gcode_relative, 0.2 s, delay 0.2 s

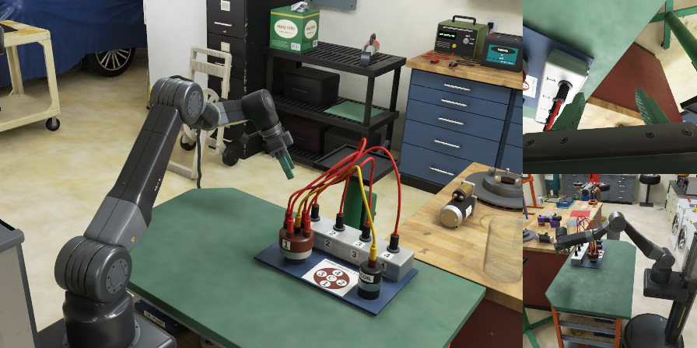R 787 23 165, 20 -41 -89, 82 57 -8, 70. Base. Camera -503 -879 904, 71 56 -43, 63 -78 2

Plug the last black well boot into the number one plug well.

M2
